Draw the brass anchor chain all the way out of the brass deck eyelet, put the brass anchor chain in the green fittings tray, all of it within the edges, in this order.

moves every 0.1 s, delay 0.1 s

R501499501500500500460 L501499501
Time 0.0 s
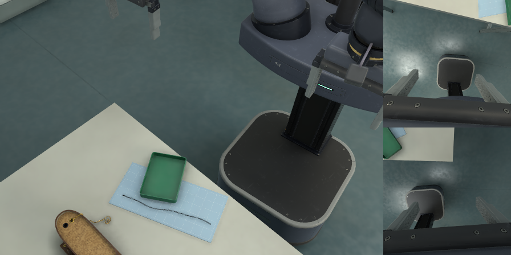C552 R469637425500600500420500560110e512554486 L566630360500600500420500560110e633549394

R500501496500500500460
R499503489499501501460
R498506476498502503500 L501500500
R496510463496503504500
R494513454495504504460
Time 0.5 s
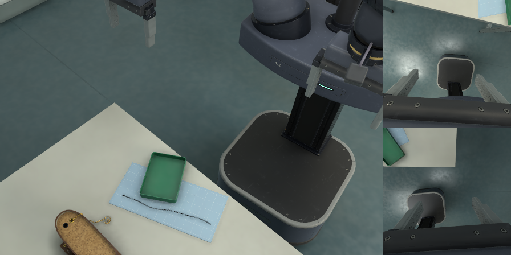C552 R468639418498600498421499562087e510555483 L566630361500600500420500560110e633549394

R493514450495504504460
R493514447495504505462
R493514448495504505500
R494514449495505505500
R493514447495505505500
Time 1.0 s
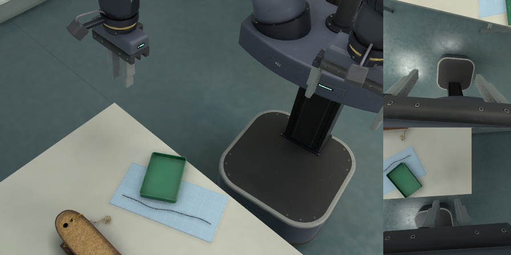C552 R464647390490599490426499568028e503562465 L566630360500600500420500560110e633549394

R493514447495504505500
R493514448495504505500
R492514449495504505500
R493514447494504505500
R493516448494504506500
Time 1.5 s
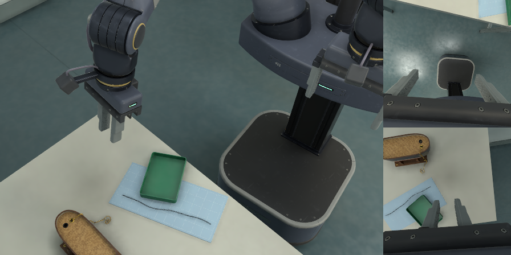C552 R460655361481597483432499573028e501575443 L566630360500600500420500560110e633549394

R492518451495505506500
R494524457496504505500
R495530466497503503500
R496535475497502502500
R497539483
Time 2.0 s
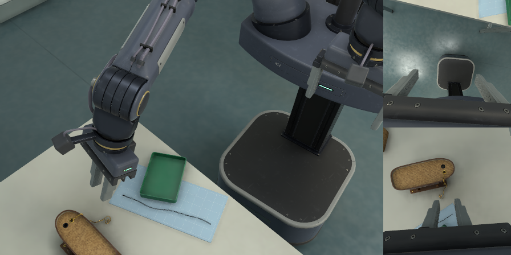C552 R457668338473594479438499578028e504596423 L566630360500600500420500560110e633549394

R498534489498500502500
R498523493
R499512496
R500504499
hold
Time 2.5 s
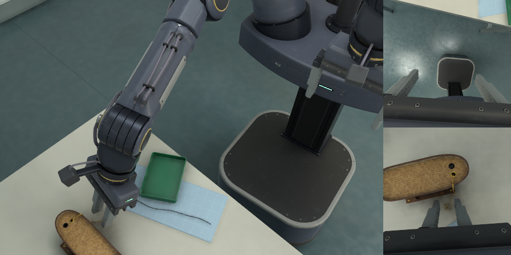C552 R456682333471593477438500578028e505610416 L566630360500600500420500560110e633549394

hold
hold
R501499501500501500500
R501498502
hold
R501498502
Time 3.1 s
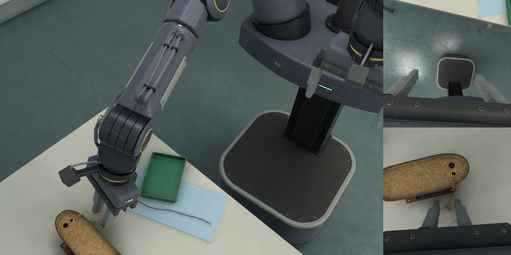C552 R456682333471593477439500579028e505610416 L566630360500600500420500560110e633549394

hold
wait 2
R500500502
R500503501
R500504501
R500505501
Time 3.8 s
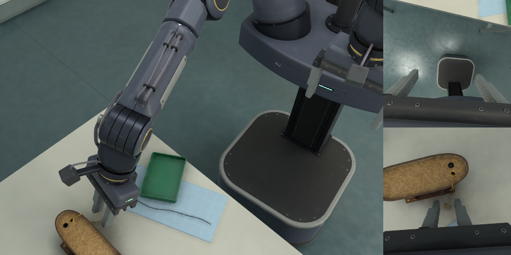C552 R456682333470593477439500579028e505610416 L566630360500600500420500560110e633549394

R499504501
R499504501500499500500
R500504501
R501504501
R501503501
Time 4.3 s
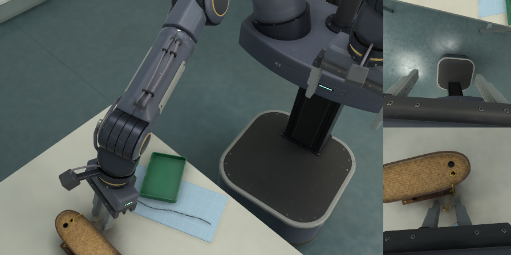C552 R455685333471593477438500578028e505613416 L566630360500600500420500560110e633549394

R500503502
R500503502
R501503502
R501499501
hold
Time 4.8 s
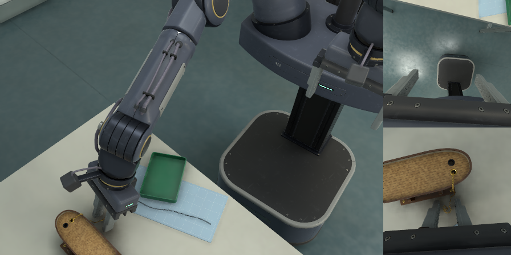C552 R455687333471593477438500578028e505613416 L566630360500600500420500560110e633549394

hold
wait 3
R501499502500500500472
hold
hold
hold
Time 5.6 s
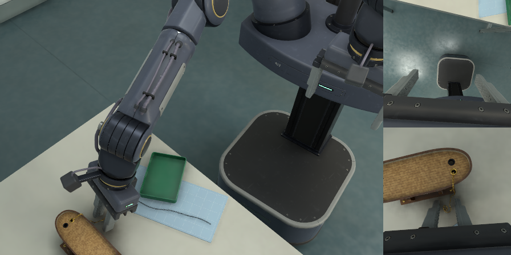C552 R456687333471593477438500578021e505613416 L566630360500600500420500560110e633549394

hold
hold
hold
hold
hold
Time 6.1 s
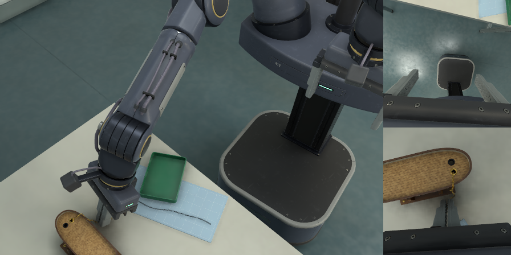C552 R455687333471593477438500578002e505613416 L566630360500600500420500560110e633549394

hold
hold
R500494501499500501500
R499488501
R498478500498501501500
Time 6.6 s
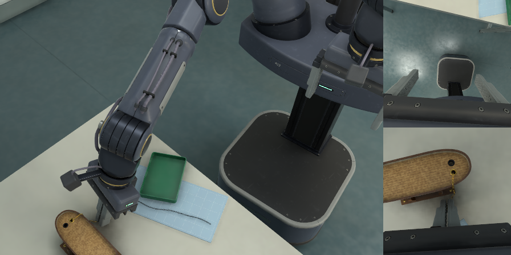C552 R455685333470592476438500578002e505612416 L566630360500600500420500560110e633549394

R497472500497501501500
R494466499496500503500
R491464498496500503500
R487462497494500504500
R483460496492500505500
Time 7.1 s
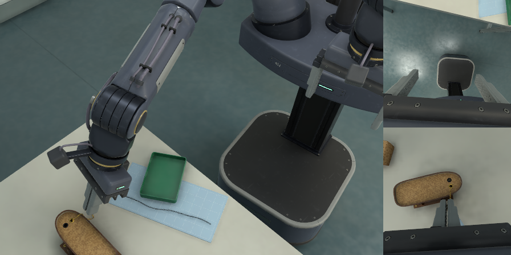C552 R452669331466590471438503579002e505604418 L566630360500600500420500560110e633549394

R482460496492500506500
R484460496492500506500
R488463497493500505500
R491465498494500504500
R496468500496500503500
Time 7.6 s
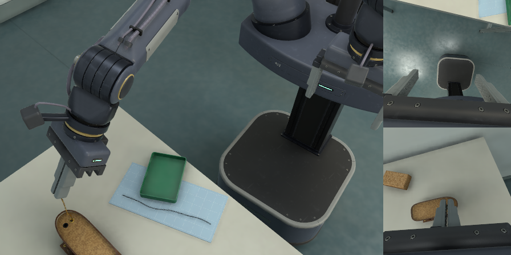C552 R443648329458581459438507578002e504596422 L566630360500600500420500560110e633549394

R499467501496500503500
R500469501497500502500
R501470501497500502500
R501478501
R501485501499500501500
